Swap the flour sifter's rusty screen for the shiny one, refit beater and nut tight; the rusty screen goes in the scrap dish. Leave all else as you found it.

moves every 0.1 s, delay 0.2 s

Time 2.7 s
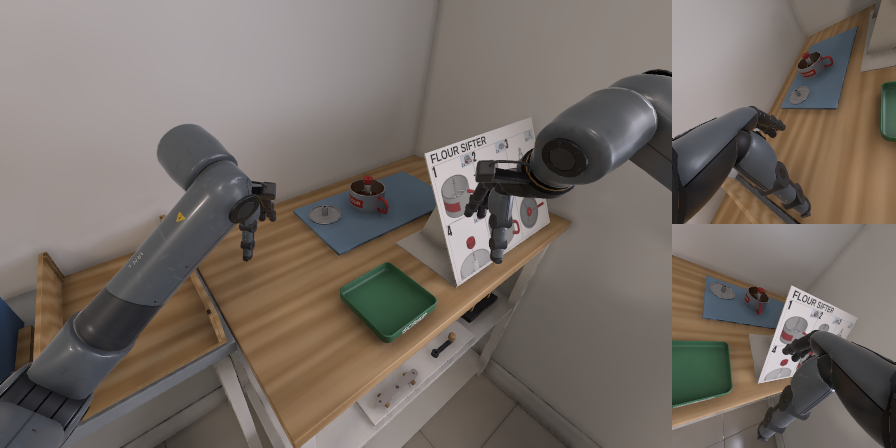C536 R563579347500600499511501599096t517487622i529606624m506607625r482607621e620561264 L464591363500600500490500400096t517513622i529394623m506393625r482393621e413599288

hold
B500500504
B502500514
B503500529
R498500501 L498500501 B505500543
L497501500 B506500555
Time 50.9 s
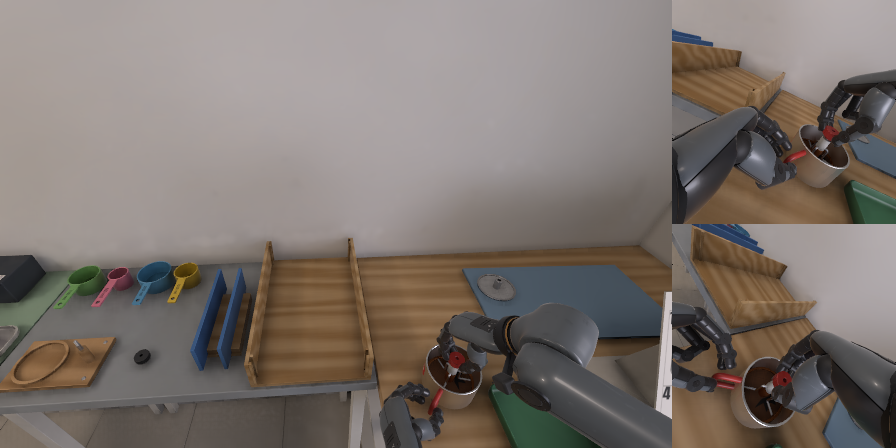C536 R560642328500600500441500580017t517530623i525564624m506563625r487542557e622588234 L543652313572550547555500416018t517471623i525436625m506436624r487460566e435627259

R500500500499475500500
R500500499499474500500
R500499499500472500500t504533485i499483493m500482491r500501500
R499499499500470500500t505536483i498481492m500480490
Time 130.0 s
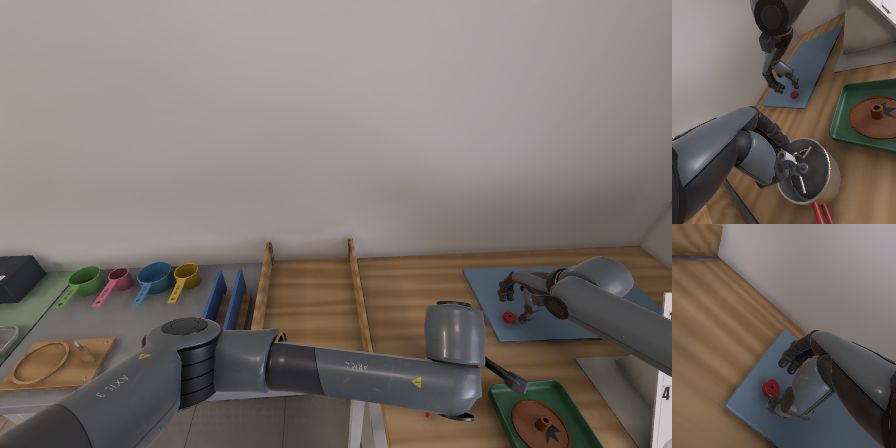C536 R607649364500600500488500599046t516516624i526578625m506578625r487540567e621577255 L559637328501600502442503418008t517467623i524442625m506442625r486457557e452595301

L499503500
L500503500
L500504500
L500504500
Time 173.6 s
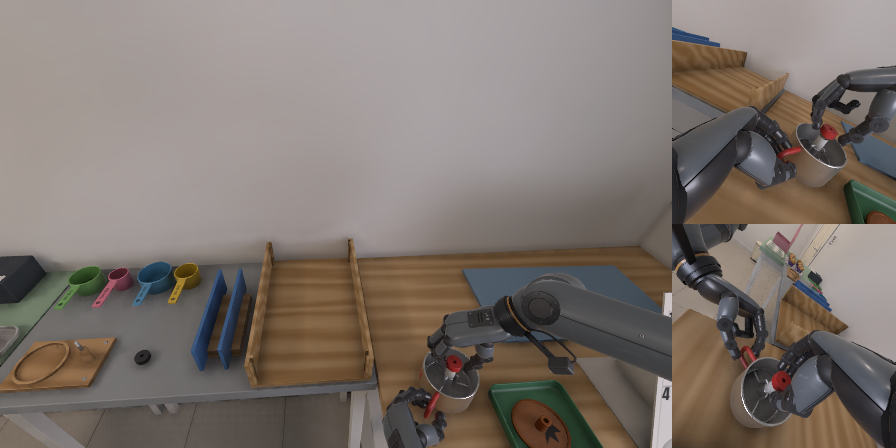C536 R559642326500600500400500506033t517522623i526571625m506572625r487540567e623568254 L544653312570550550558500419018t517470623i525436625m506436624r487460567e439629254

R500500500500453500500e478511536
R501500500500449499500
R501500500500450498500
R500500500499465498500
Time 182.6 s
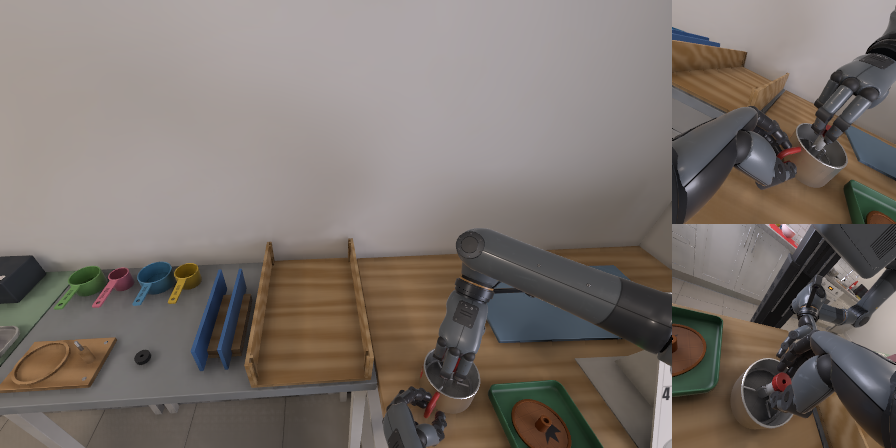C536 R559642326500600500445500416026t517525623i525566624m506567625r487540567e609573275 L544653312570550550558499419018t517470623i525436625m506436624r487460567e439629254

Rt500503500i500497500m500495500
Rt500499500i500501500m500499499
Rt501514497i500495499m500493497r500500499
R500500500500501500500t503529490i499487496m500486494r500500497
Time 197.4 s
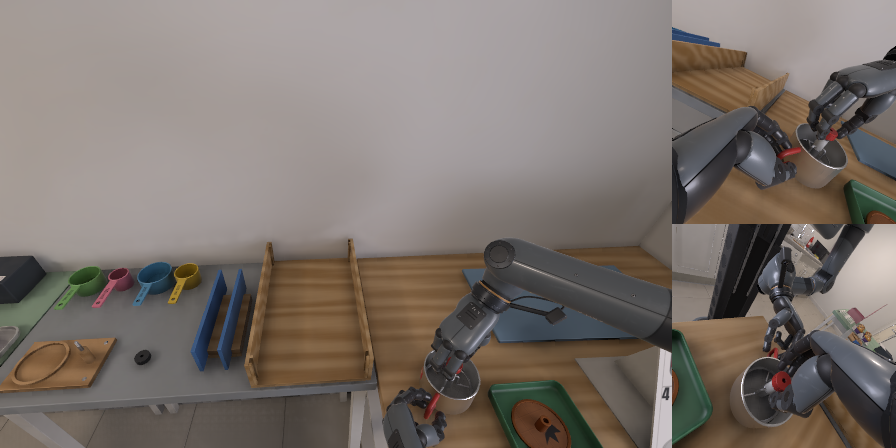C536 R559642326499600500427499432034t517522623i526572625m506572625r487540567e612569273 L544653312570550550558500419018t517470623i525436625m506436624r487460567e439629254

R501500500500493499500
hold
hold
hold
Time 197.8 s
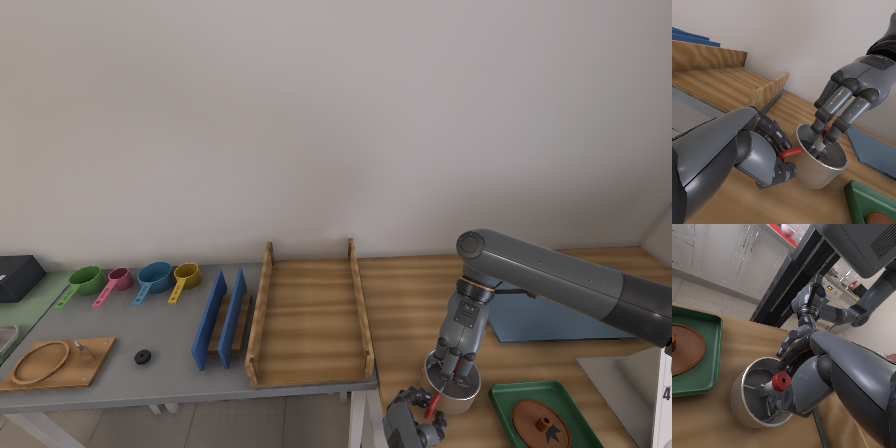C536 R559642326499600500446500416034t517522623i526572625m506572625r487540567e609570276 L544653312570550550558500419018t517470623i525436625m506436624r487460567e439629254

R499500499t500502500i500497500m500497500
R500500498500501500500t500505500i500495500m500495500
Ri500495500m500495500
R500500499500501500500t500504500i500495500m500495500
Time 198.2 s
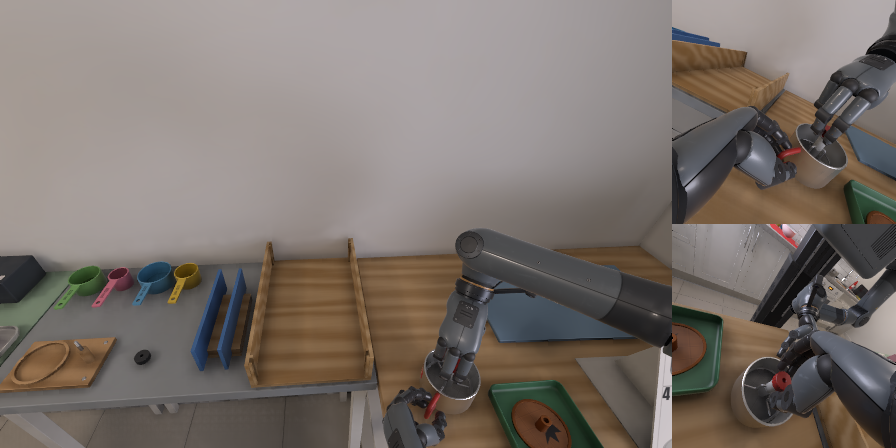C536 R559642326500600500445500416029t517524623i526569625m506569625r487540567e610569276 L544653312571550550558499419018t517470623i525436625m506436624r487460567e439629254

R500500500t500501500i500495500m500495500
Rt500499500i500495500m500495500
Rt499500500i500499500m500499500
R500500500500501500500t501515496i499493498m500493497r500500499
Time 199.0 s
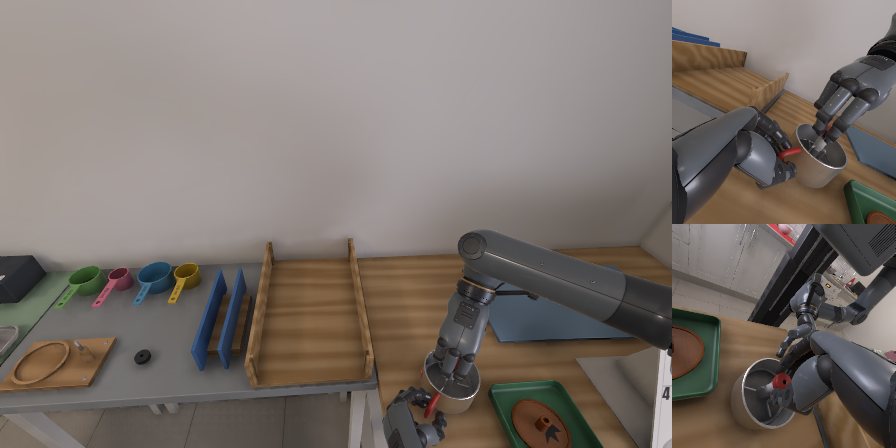C536 R559642325500600500439500421019t516528623i525563624m506564625r487540565e611569274 L544653312570550550558499419018t517470623i525436625m506436624r487460567e439629254

R500499500500550500500t504528489i499487495m500484493r500500497
R500499500500548500500t505532487i499485495m500482492r500500497
R500499501501544501500t506535484i499483494m500480491r500500497
R499499501501540501500t507537483i499482493m500480490
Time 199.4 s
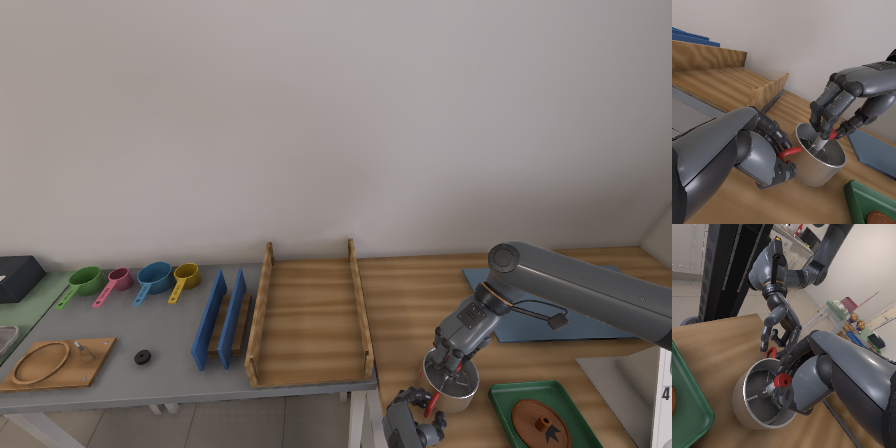C536 R559642326501600499402501481017t516529623i525561624m506564624r487540561e620565261 L544653312571550550558500419018t517470623i525436625m506436624r487460567e438629254

R499500500500535501500r500501498
R499500500500530500500r500501498
R499500500501526500500e505489487
R499500500501522500500
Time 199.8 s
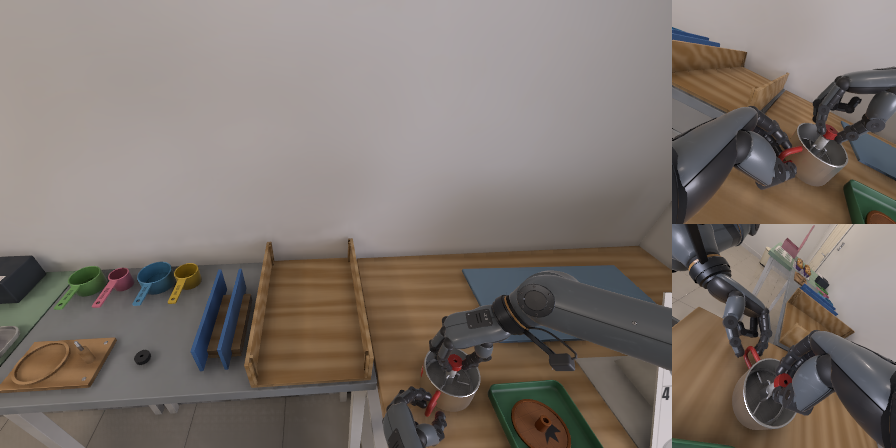C536 R559642326501600499406501534017t516529623i525561624m506564624r487541558e625560252 L544653312571550550558499419018t517470623i525436625m506436624r487460567e439629254

R500500500500520500500r500501499
R499500500500519501500t506534486i499485494m500482492
R499499500500519501500t505530488i499486495m500483493r500501499
R499499500500519500500t505528489i499487495m500484493
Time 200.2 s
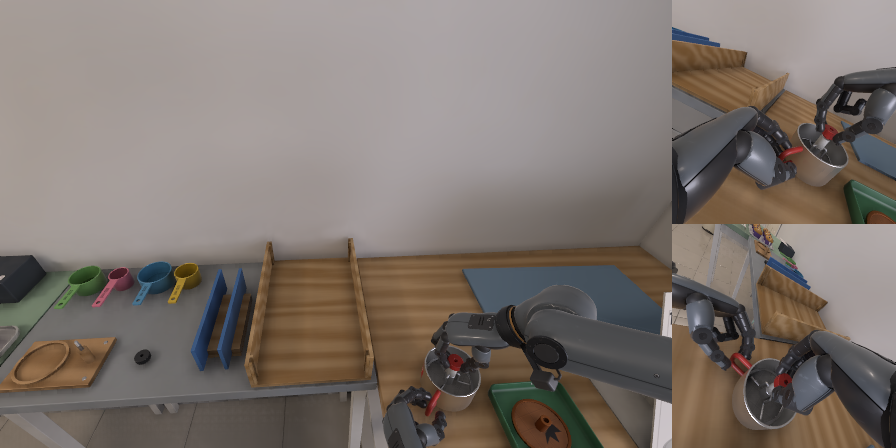C536 R558642326500600499419501559017t516529623i525561624m506564624r487542557e626558247 L544653312571550550558499419018t517470623i525436625m506436624r487460567e439629254

R499500500501520500500t505532487i499485494m500482492r500501500
R499500500501521500500t505528489i499487495m500484493
R499500500500520500500t505532487i499485494m500482492
R499500501500520500500t506535484i499483493m500480490
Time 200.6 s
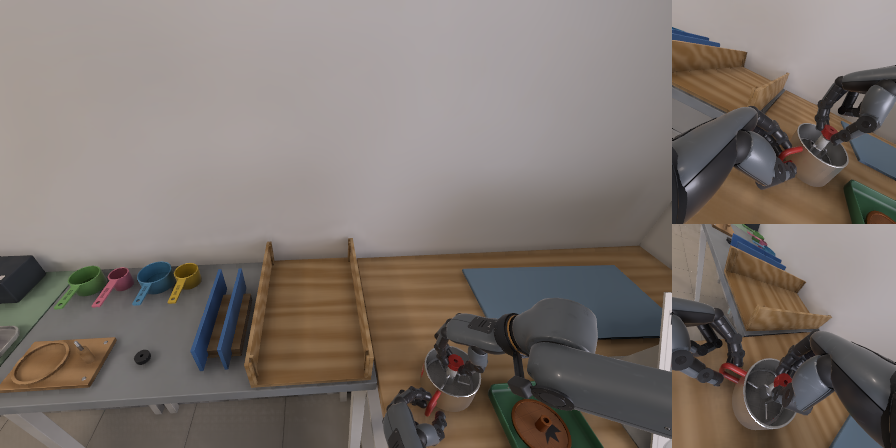C536 R558642326500600500443500582017t517529623i525561624m506564625r486543556e627563243 L544653312571550550558499419018t517470623i525436625m506436624r487460567e439629254

R499500501500521500500t506537483i499482493
R499500501500521501500m500480490
R499500500500521501500
R499500500500521500500
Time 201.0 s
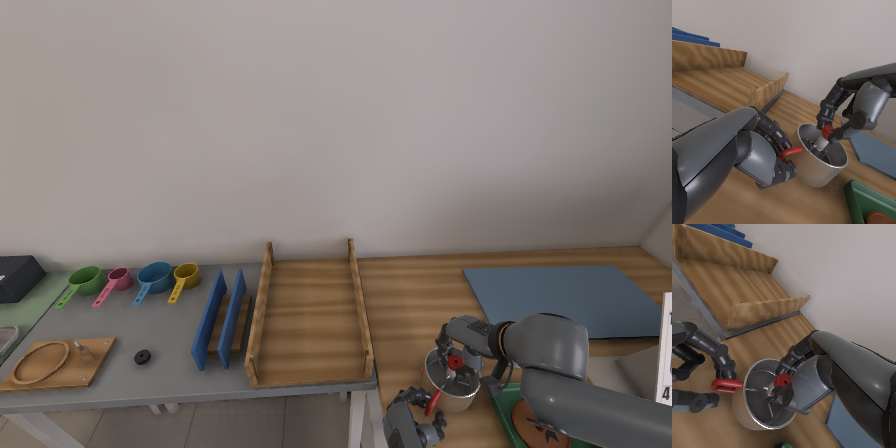C536 R558642326500600500471500596016t517529623i525561624m506564624r486543556e627569242 L544653312570550550558499419018t517470623i525436625m506436624r487460567e439629254

R499500500500521500500
R499500501500520500500e494514508
R499500501500520500500
R499500500499521499500
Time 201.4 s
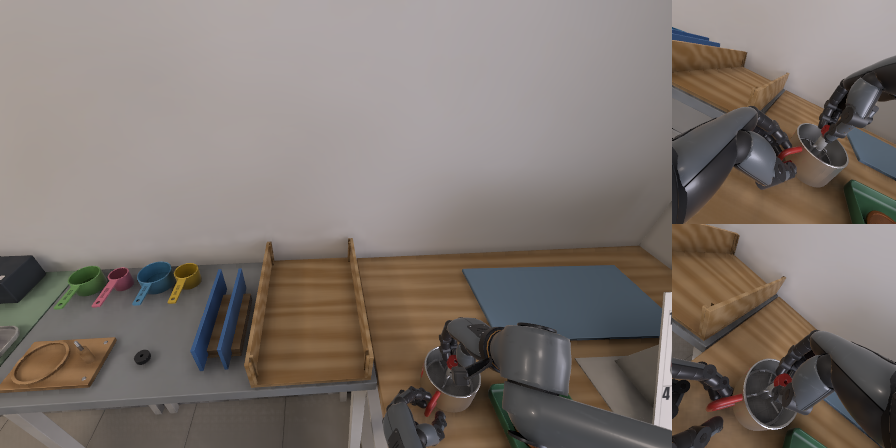C536 R558642327499600500501500600016t517530623i525561624m506564624r486543556e625576244 L544653312570550550558500419018t517470623i525436625m506436624r487460567e439629254

R499500500499521500500
R499500501500521500500
R499500501500520500500
R499500501499520500500 Li500501500
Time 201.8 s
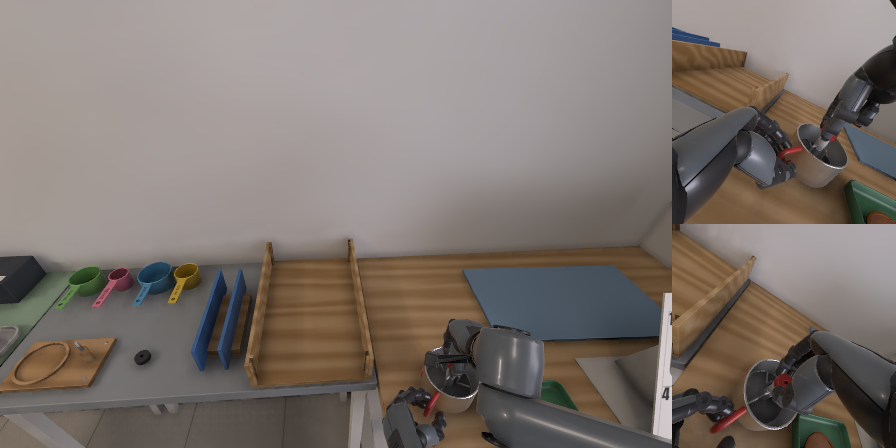C536 R557643327500600500532500595016t516529623i525560624m506564625r486543556e621584248 L544653312570550550558500419018t517470623i525435625m506436624r487460567e439629254

R499500501499521500500e487514516
R499500500499520499500
R499500500499516499500
R498500500499511500500t510537483i499485494m500478489 Li500503499
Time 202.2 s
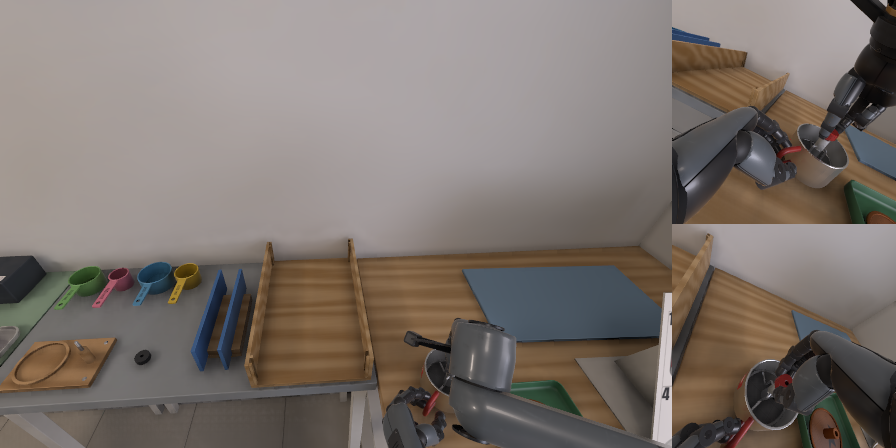C536 R558642327500600500556500583016t514529623i525559624m506564625r486543556e616591253 L544653312570550551559499419019t517470623i525434625m506436624r487460567e439629254

R499500500500506500500
hold
hold
R499500500499501500500t508529489i499489495m500483492 Li500504499
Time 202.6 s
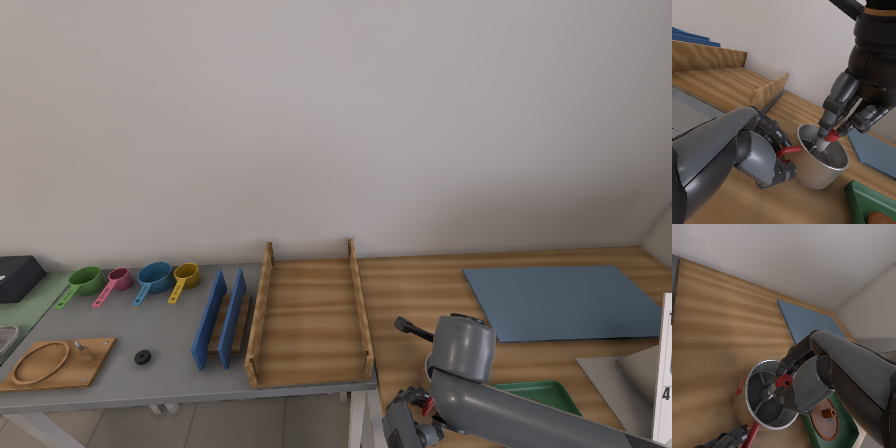C536 R558642327500600500567499574016t514530623i525559624m506565625r486543556e614593255 L544653312570550551559499419019t517471623i525434625m506436624r487460567e439629254

R499500500499502500500t503510498i500496499m500494498
R499500500500504500500t500499500i500501500m500501500 Li500505499
R499500500500508500500t500499500m500501500 Li500505500
R499500499499520501500t500499500i500502500m500501500
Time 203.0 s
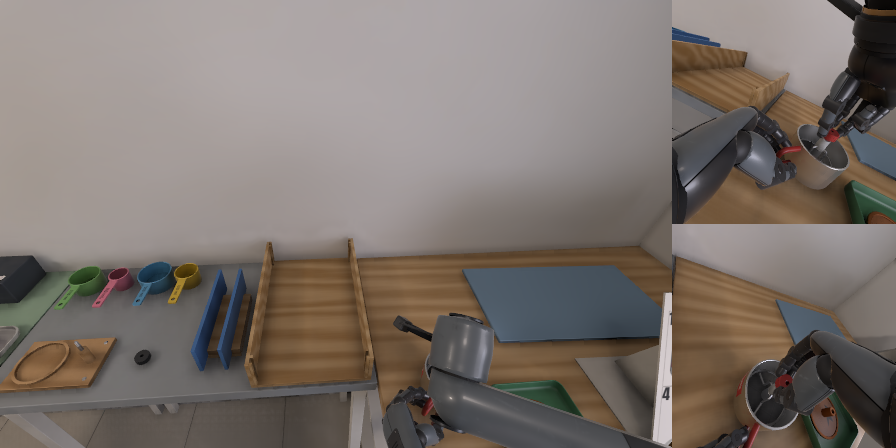C536 R558642327500600500569500573017t514528623i525559624m506565625r486543556e613594255 L544653312570550551559499419019t517471623i525435625m506436624r487460567e439629254

R500500499499531501500t500499500i500503500m500501500e477519515
R500501499499529500500t501495499i501508500m500504499r500499502e484502522 Li500501500
R499501499499523499500t502494500i501509500m500507499r500499505e498475530 Li500498500
R501500499500520500500t502496501i501508501m500506499r500499505e503459533 Li500497500
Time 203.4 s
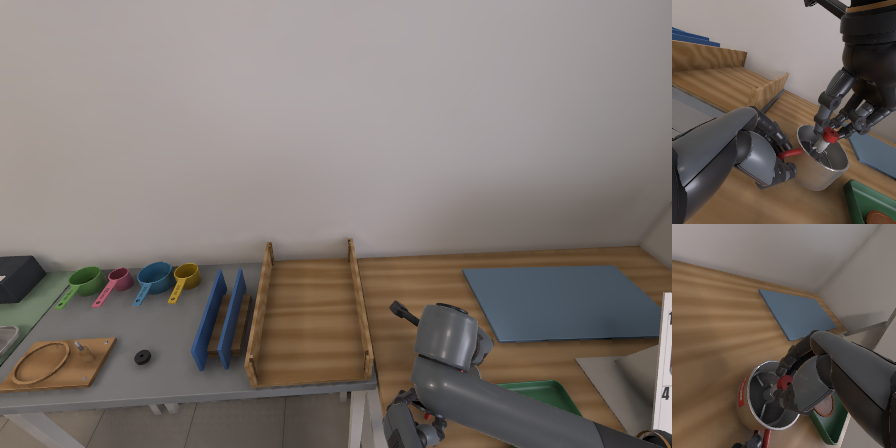C536 R557642327499600500588501547022t514527623i525561624m506568625r486543556e606598261 L544653312571550550558499419017t517471623i525439625m506436624r487460567e439629254

R502499499500520500500m500504500r500499505e501461529
R502499499499516500500t501500500m500499500r500499505e498473520
R501499499499511500500t501500500i500501500m500497500r500499504e497484512
R500499500500506500500t501500500r500499503
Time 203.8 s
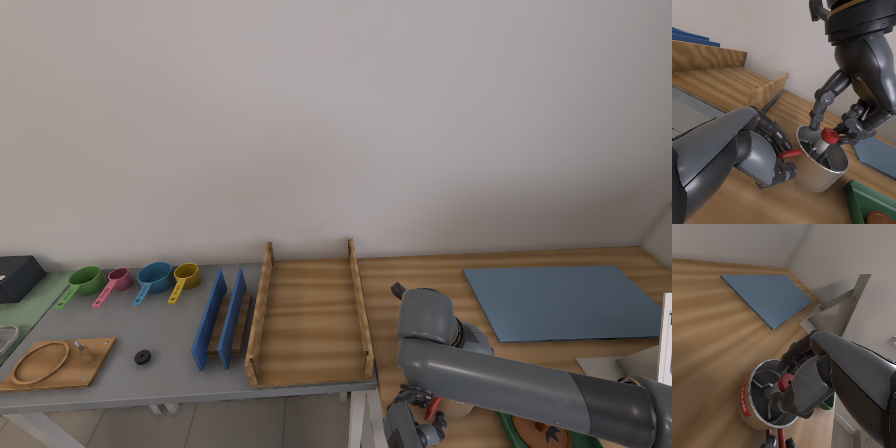C536 R558642327500600500598500518035t516522624i526570625m506575624r487542562e607583273 L544653312570550550558500419018t517471623i525436625m506436624r487460567e439629254

Rr500499502
hold
hold
R502500497
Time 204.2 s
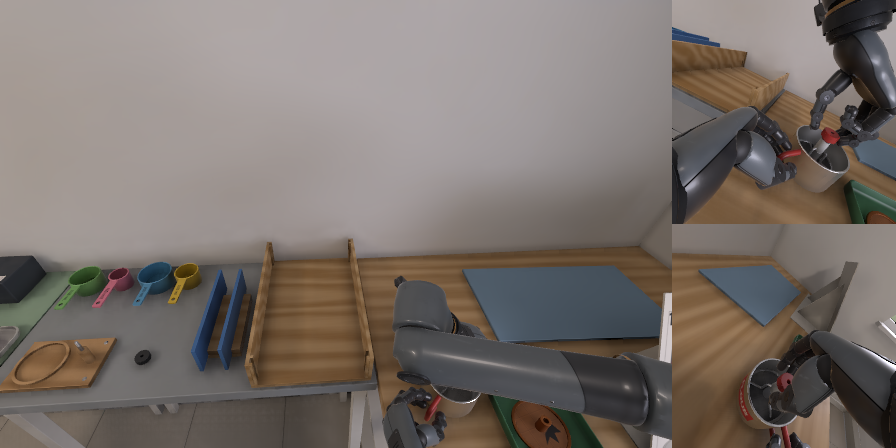C536 R558642327500600500599500511034t517522624i526571625m506572624r487540567e606582275 L544653312570550550558500419018t517471623i525436625m506436624r487460567e439629254

R503500494
R502500495
hold
hold
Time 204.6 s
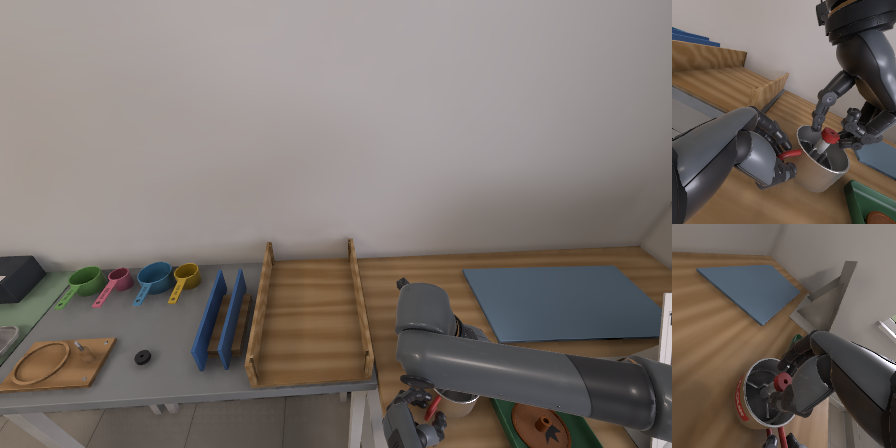C536 R559642325500600500599500511033t517522624i526571625m506572624r487540567e607582273 L544653312570550550558500419018t517471623i525436625m506436624r487460567e439629254

hold
Rt500505500i500495500m500496500 L500499500t500506500i501494500m500494500
L499497499t500512500i501488500m500489500
Rt500505500i500495500m500496500 L494490493t500516500i502483500m500484500
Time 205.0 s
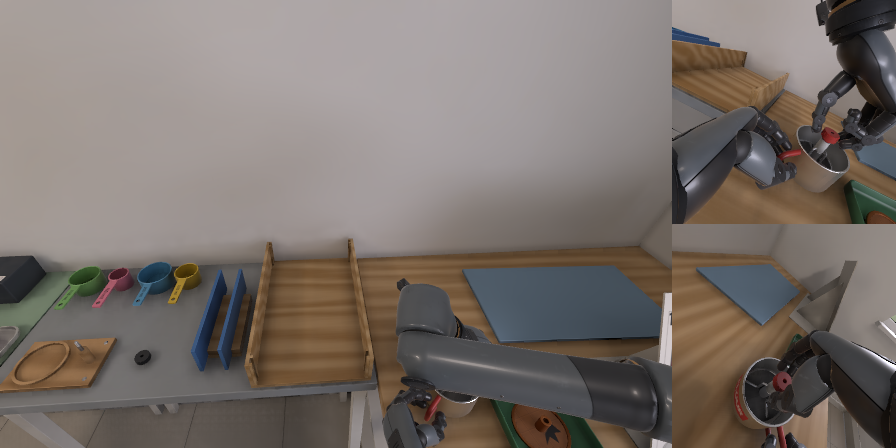C536 R559643325500600500599500511032t517523624i526570625m506571624r487540567e607582273 L544653312570550550558499419020t517472623i525435625m506435624r487460567e439629254

Rt500504500i500495500m500496500 L488483486t500517500i502483500m500483500
Rt500504500i500495500m500496500 L483475479
Rt500499500i500495500m500496500 L481470476e481499489
Rt501507498i500496499m500497499 L482472478e483499491
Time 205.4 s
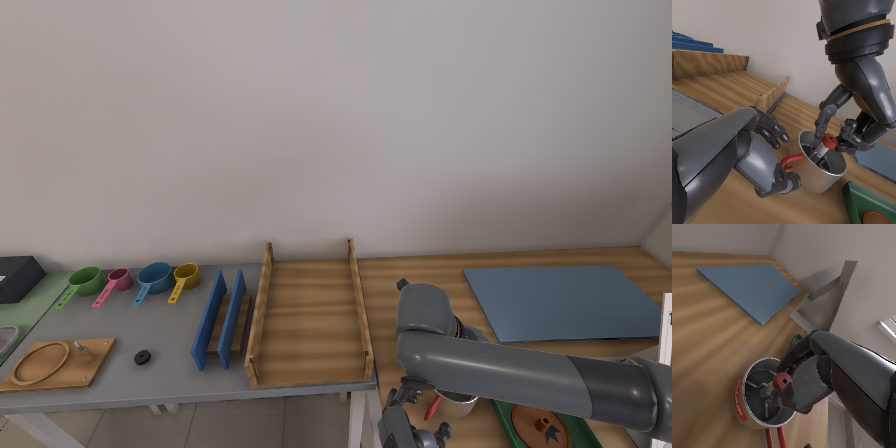C536 R559643325500600500599500511022t517527624i525564625m506567625r487540567e607582273 L539646307571550550558499419058t517490623i527416625m506416624r487460567e434629250

Rt502522492i499489496m500491496r500500498 L486477482e488499492
Rt504537484i499484493m500485493r500500497 L491486489
R500498500t505539482i499481492m500483492 L496494496
R500488500m500482491r500500497e503486504 L499498499
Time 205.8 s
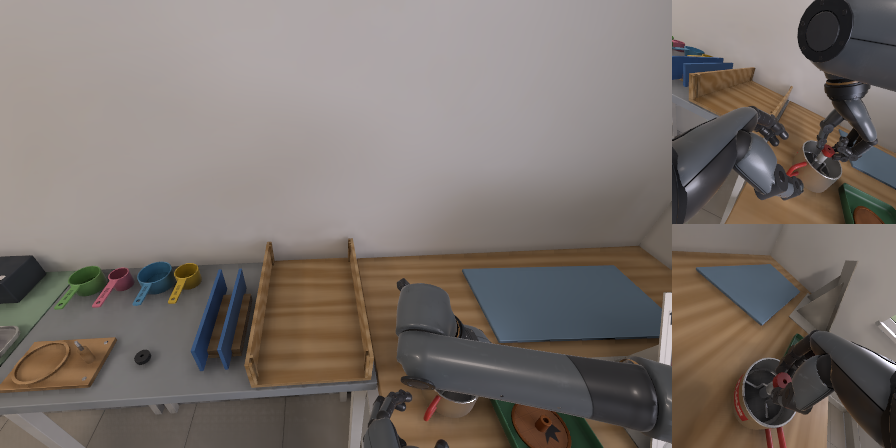C536 R559643325500600500599500511017t516530623i525562624m506565624r487540564e607582273 L533636299570550550558499419062t517492623i527414625m506414624r487460567e428629247

R501478500i498481492r500500497e504475507
R501471501e505470507
R503469502499499500500r500500497e506471504 L500500499
R513475509499494500500e509467499
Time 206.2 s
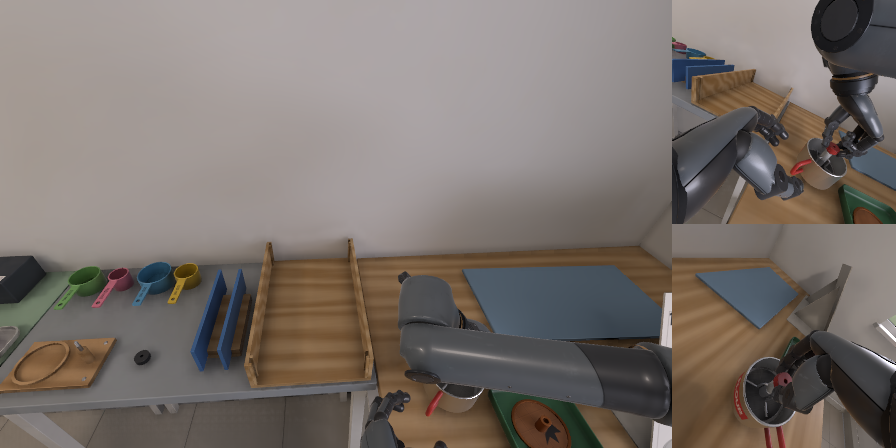C536 R559634325500600500599500511017t516530623i525562624m506565624r487540561e609573275 L533636299570550550558500419062t517492623i527414625m506414624r487460567e428628247

R525484518500490500500e512470492
R534492525500487500500r500501498e515478485
R540497529500484500500e516484481
R542499531500483500500e515488480
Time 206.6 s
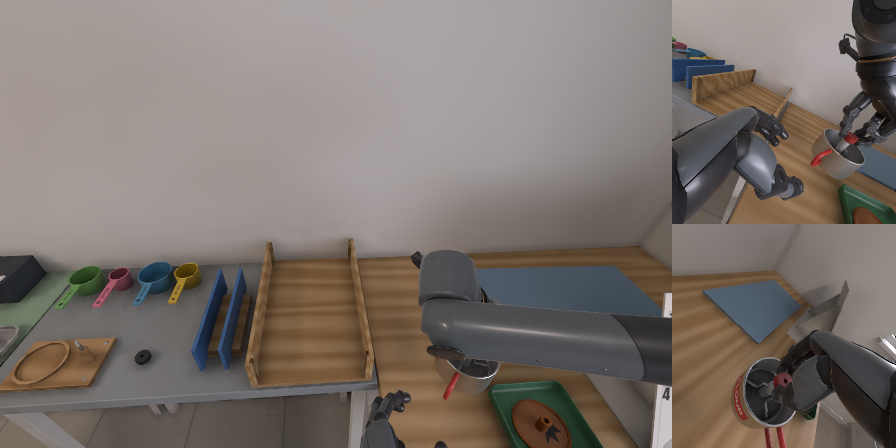C536 R568628332500600500597500524017t516530623i525562624m506565624r487540559e614562272 L533636299570550551558500419062t517492623i527414625m506414624r487460567e428629247

R542498531501483500500r500501498e513491482
R542498531501484500500e511496482
R543498531501485500500e509496486
R542498531501486500500e506494491
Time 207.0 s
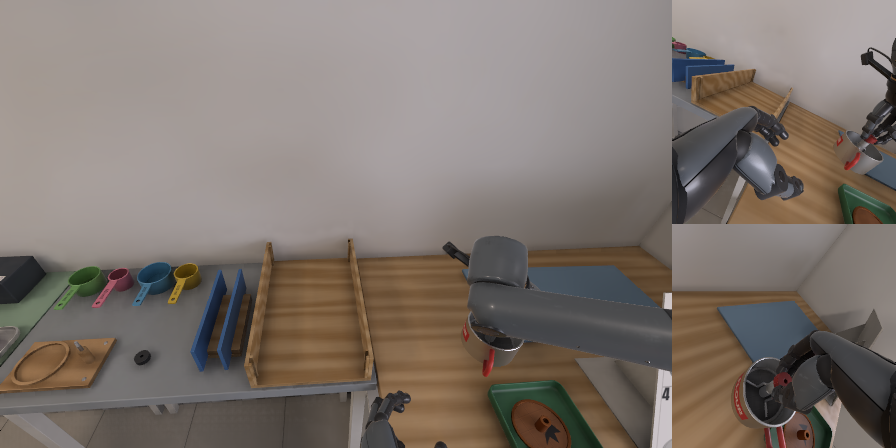C536 R589628347500600499587501549017t516530623i525562624m506565624r487542557e619558264 L533635299570550550558500419062t517492623i527414625m506414624r487460567e428629247

R542498531501487500500
R542498530501489500500
R541499530501490500500
R541499531501491500500
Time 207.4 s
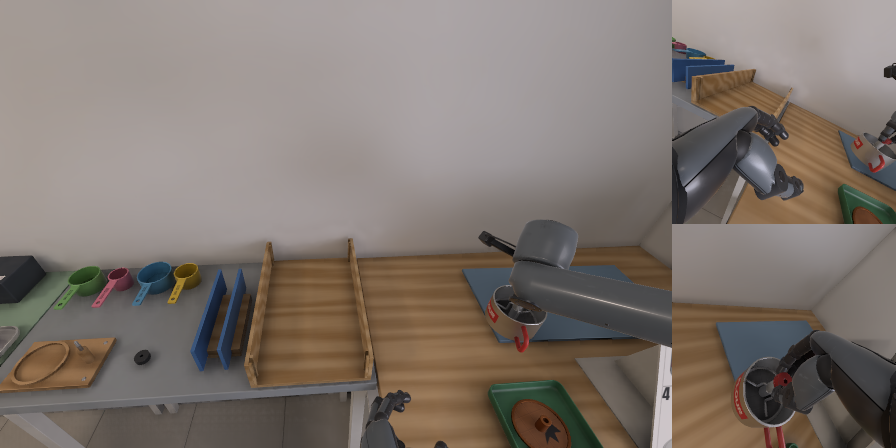C536 R607628360500600499577501564017t516530623i525562624m506565624r487542556e621556262 L533636299570550550558500419062t517492623i527414625m506414624r487460567e428628247

R542498532501493500500
R542498531501494499500
R541498531501494499500e488506518
R541498531501495500500e483506523
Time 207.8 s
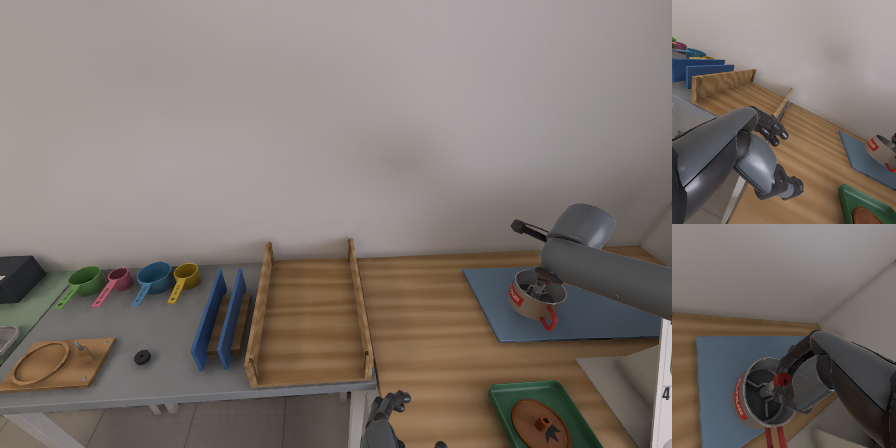C536 R624628372500600499570501572017t516530623i525562624m506565624r487542556e618559266 L533636299570550551559500419062t517492623i527414625m506414624r487460567e428629247

R539498530501495500500
R532504524501496499500
R523511518501497499500
R513516511
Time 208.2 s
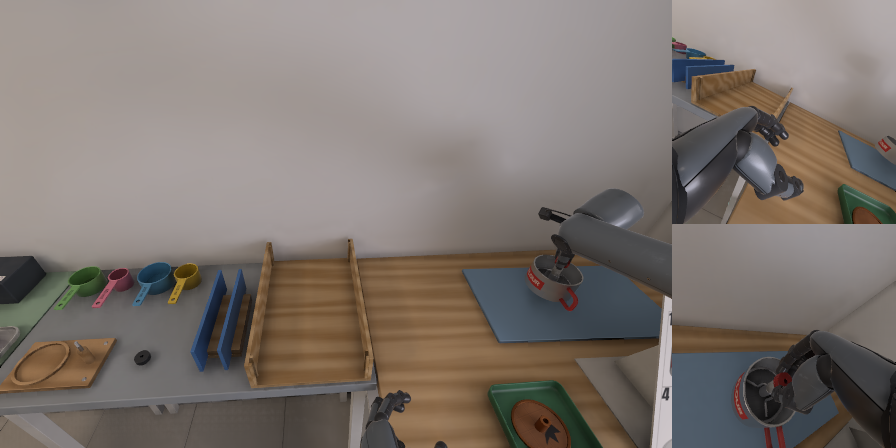C536 R642630385500600499564501577017t516530623i525562624m506565624r487542556e609563277 L533636299570550551559500419062t517492623i527414625m506414624r487460567e428628247

R505519504
R500514500
R500506500
R500501500
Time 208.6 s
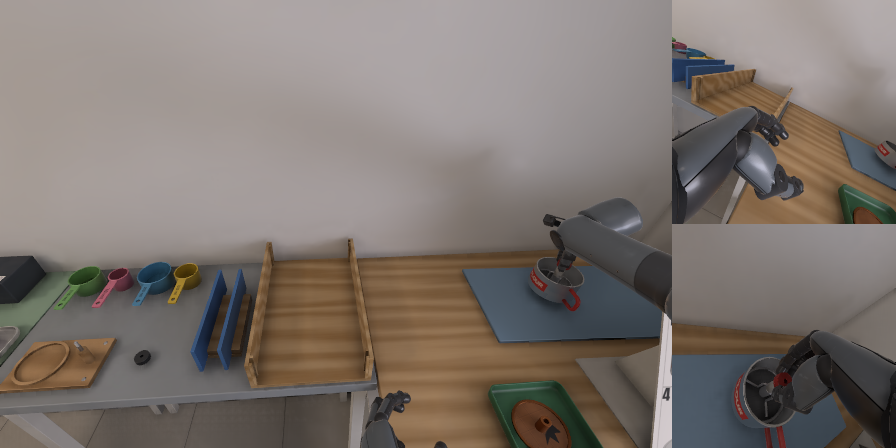C536 R644637387500600499563501578017t516530623i525562624m506565624r487542556e602569283 L533636299570550550559500419062t517492623i527414625m506414624r487460567e428628247

hold
hold
hold
hold
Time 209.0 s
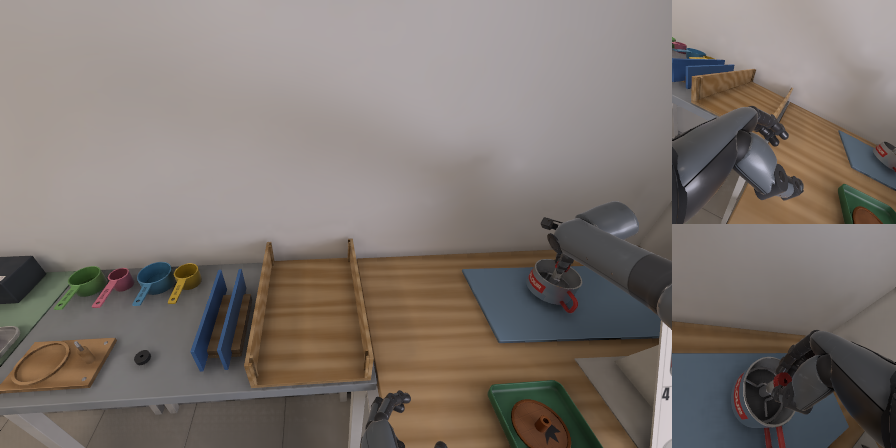C536 R644637387500600500563500578017t516530623i525562624m506565624r487542556e601570284 L533636299570550550558500419062t517492623i527414625m506414624r487460567e428628247

hold
R499498499
R499497499 L499499499
hold
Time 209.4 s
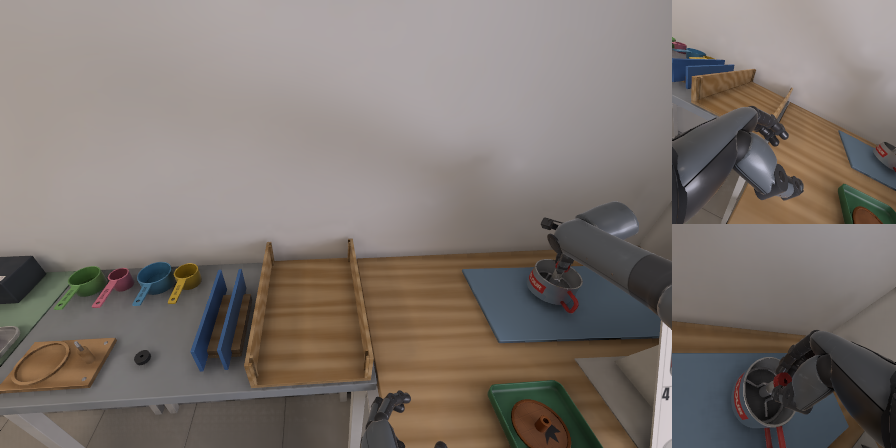C536 R644637387500600500563500578017t516530623i525562624m506565624r487542556e601570283 L533636299570550550558500419062t517492623i527414625m506414624r487460567e428628247

hold
hold
R499499500500499500500
R499500499
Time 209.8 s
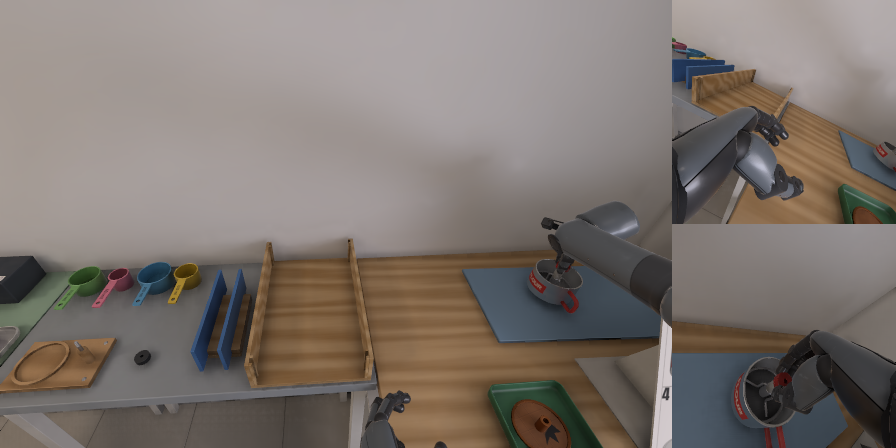C536 R644637387500600500563500578017t516530623i525562624m506565624r487542556e601569283 L533636299570550550558500419062t517492623i527414625m506414624r487460567e428628247

R499501499
R500502499 L500500499
R499502500
R499502500
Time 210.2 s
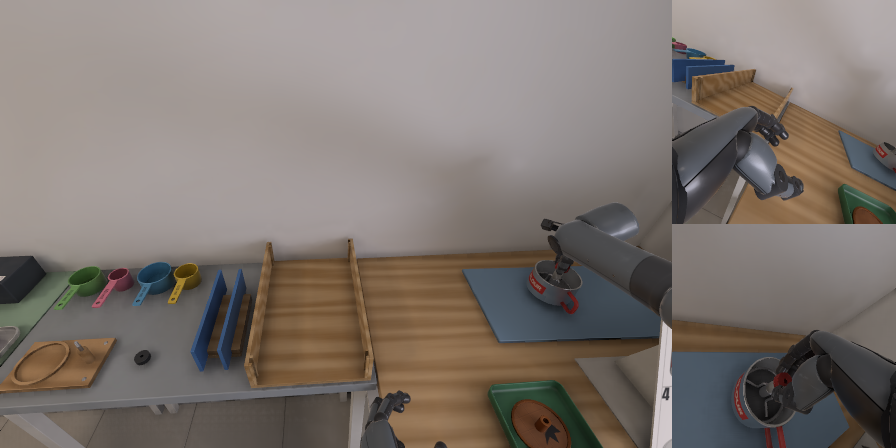C536 R644638387500600500562500578017t516530623i525562624m506565624r487542556e601570283 L533636299570550550558500419062t517492623i527414625m506414624r487460567e428628247

R500501499
R500501499
R500501500
R499502500
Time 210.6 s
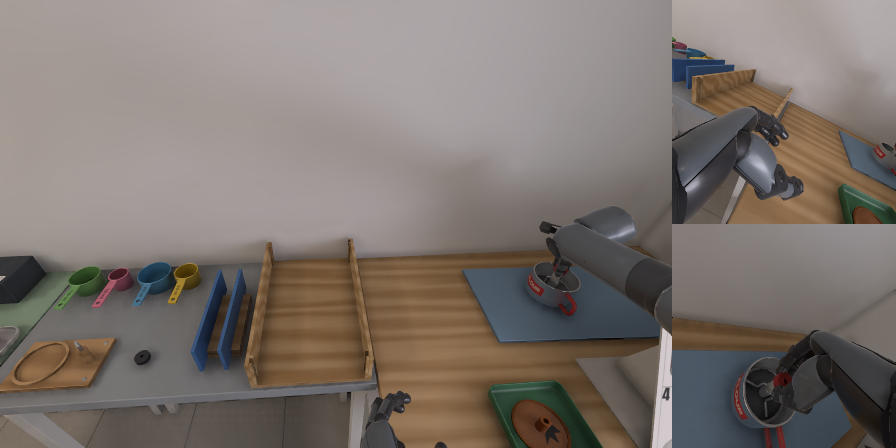C536 R644640387500600500563500578017t516530623i525562624m506565624r487542556e600571284 L533636298570550550558500419062t517492623i527414625m506414624r487460567e428628247

R499501500
R500501499
R500502499
R500504499
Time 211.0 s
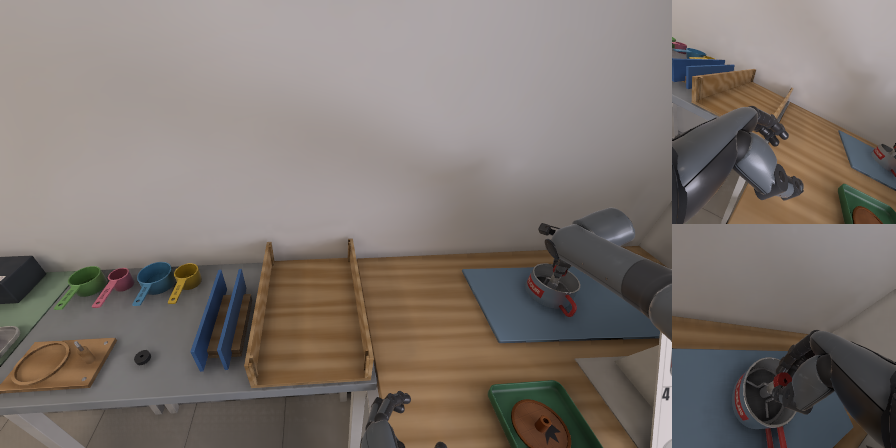C536 R644641387500600500562500578017t516530623i525562624m506565624r487542556e600572284 L533636299570550550558500419062t517492623i527414625m506414624r487460567e428629247

R500499500
hold
hold
Rt507537483m500481491r500501500
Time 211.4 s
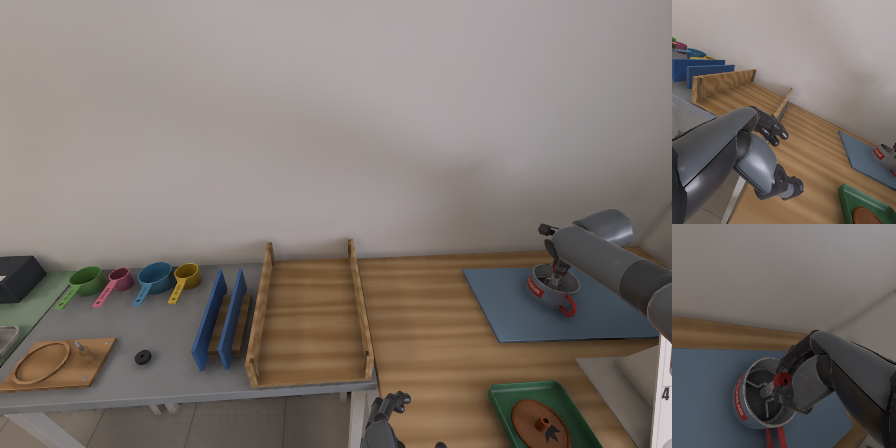C536 R644641387500600500562500578017t516530623i525562624m506565624r487542556e599572284 L533636299570550550558500419062t517492623i527414625m506414624r487460567e428628247

hold
hold
hold
hold
R500500499501501500500t504525491i499487496m500487495
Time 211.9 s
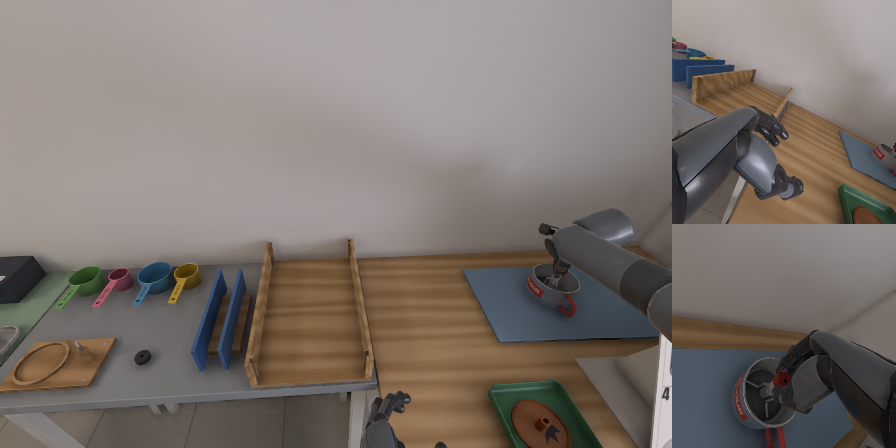C536 R644641387500600500562500578017t517530623i525562624m506565624r486543556e599572285 L533636299570550550558500419062t517492623i527414625m506414624r487460567e428629247

Rt501506498i500497499m500497499
Rt500499500i500501500m500501500
Rt500499500i500501500m500501500
R499499500t500499500i500501500m500502500
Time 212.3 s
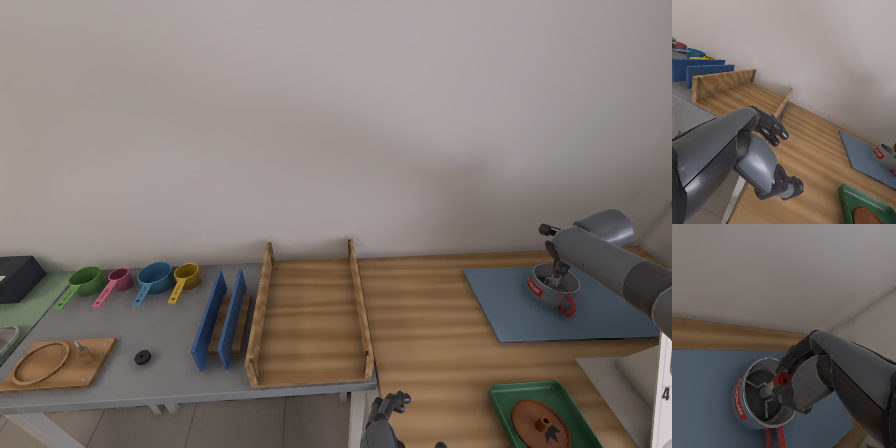C536 R644641387500600501563499578020t517529623i525564625m506566624r486543556e600572284 L533636299570550550558500419062t517492623i527414625m506414624r487460567e428629247

R499496500500499500500t500498500i500502500m500502500
R500486500t500493500i501507500m500507500r500499502
R500476499t500488500i501513500m500512500r500498506
R494468496t500484500i502516500m500516500r500497507
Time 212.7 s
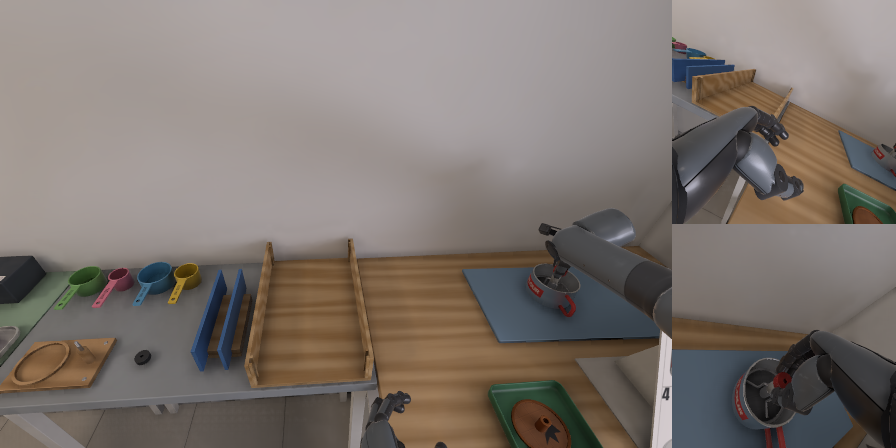C536 R644638387500600501562500578026t517526623i525567625m506569624r486543557e602570283 L533636299570550550558500419062t517492623i527414625m506414624r487460567e428628247

R487463492t500485500i501515500m500514500r500498506
R479462487m500508500r500500505
R473465484m500503500
R474470485499500501500e516479484
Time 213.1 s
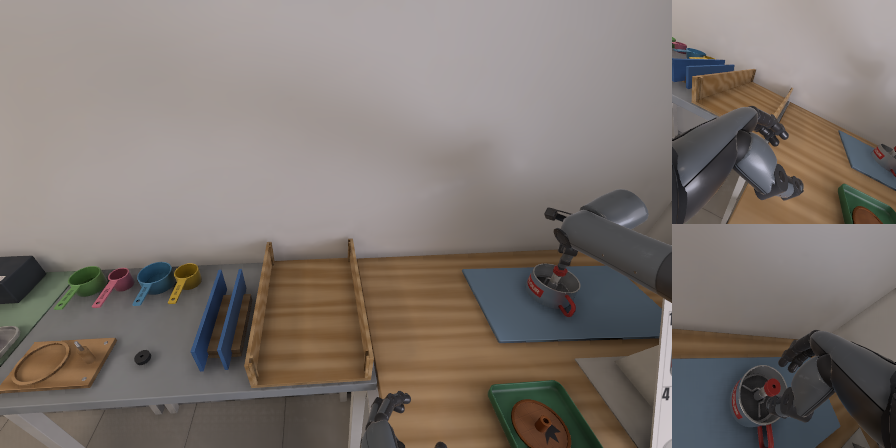C536 R639623384501600501562499578060t517509623i527585625m506586624r487540564e612562275 L533636299570550550558500419062t517492623i527414625m506414624r487460567e428629247

R480477489r500500501
R488487494
R495496498
hold
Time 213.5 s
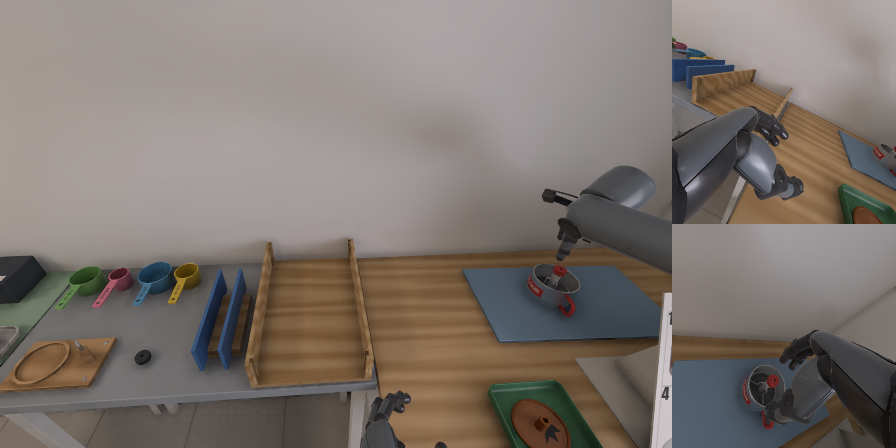C536 R630613379500600501563499578063t517507623i527586625m506587624r487540567e617555269 L533636299570550551558500419062t517492623i527414625m506414624r487460567e428629247

hold
R499499500
hold
hold
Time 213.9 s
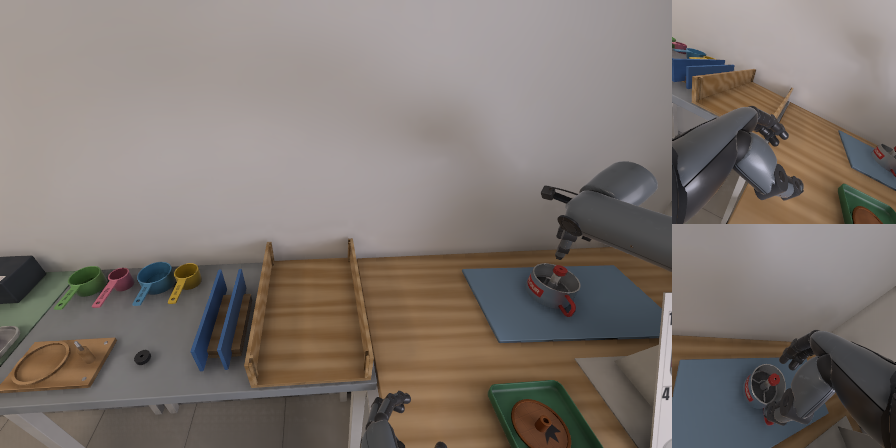C536 R630613379500600500563500578063t517507623i527586625m506587624r487540567e616555269 L533636299570550550558500419062t517492623i527414625m506414624r487460567e428629247

hold
R500501500
R500501501
hold
R500500500
